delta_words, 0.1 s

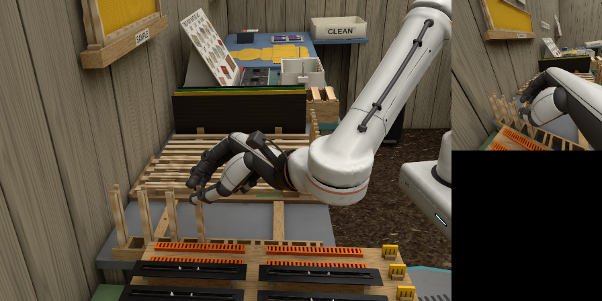R -72 389 673, -76 63 13, -4 -25 97, 16, tips 22 47 176, 33 80 176, 9 89 178, -14 57 89, -30 56 80. Base. Camera 537, -2 42 91, 100 5 0

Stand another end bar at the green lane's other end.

R right 0 close 16t500513496i500498499m500488496r500500496l501501497 B500500500
